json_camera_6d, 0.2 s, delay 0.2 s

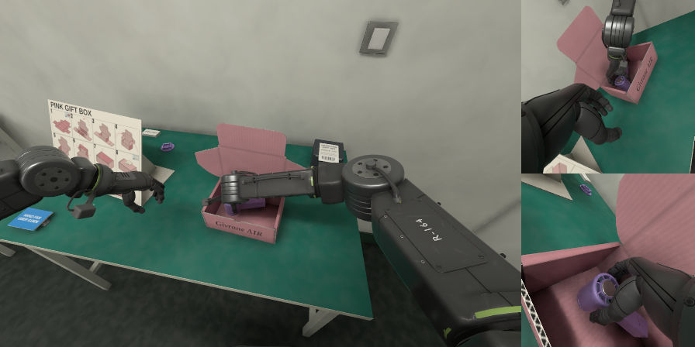R -90 95 688, 0 70 71, -16 -70 69, 57, tips 12 2 104, 20 72 105, 6 71 105, -9 36 48, -18 35 44. L -272 76 502, 0 70 71, -70 51 -50, 31, tips 13 -18 104, 17 -61 105, 3 -61 105, -10 -62 102, -23 -63 91. Base. Camera 603, 0 -70 -71
{"right": {"position": [-0.090, 0.095, 0.688], "rotation": [-0.987, 0.115, -0.113, -0.161, -0.702, 0.694], "gripper": 0.057, "thumb": [0.012, 0.002, 0.104], "index": [0.020, 0.072, 0.105], "middle": [0.006, 0.071, 0.105], "ring": [-0.009, 0.036, 0.048], "little": [-0.018, 0.035, 0.044]}, "left": {"position": [-0.272, 0.076, 0.502], "rotation": [0.710, 0.504, -0.492, -0.704, 0.505, -0.499], "gripper": 0.031, "thumb": [0.013, -0.018, 0.104], "index": [0.017, -0.061, 0.105], "middle": [0.003, -0.061, 0.105], "ring": [-0.010, -0.062, 0.102], "little": [-0.023, -0.063, 0.091]}, "base": [0.000, 0.000, 0.000]}

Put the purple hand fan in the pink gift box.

{"right": {"position": [-0.090, 0.088, 0.681], "rotation": [-0.987, 0.115, -0.113, -0.161, -0.702, 0.694], "gripper": 0.060, "thumb": [0.012, 0.002, 0.104], "index": [0.020, 0.075, 0.105], "middle": [0.006, 0.075, 0.105], "ring": [-0.008, 0.034, 0.054], "little": [-0.018, 0.033, 0.048]}, "left": {"position": [-0.272, 0.076, 0.503], "rotation": [0.710, 0.504, -0.492, -0.704, 0.504, -0.500], "gripper": 0.031, "thumb": [0.013, -0.018, 0.104], "index": [0.017, -0.061, 0.105], "middle": [0.003, -0.062, 0.105], "ring": [-0.010, -0.061, 0.102], "little": [-0.023, -0.063, 0.091]}, "base": [0.000, 0.000, 0.000]}
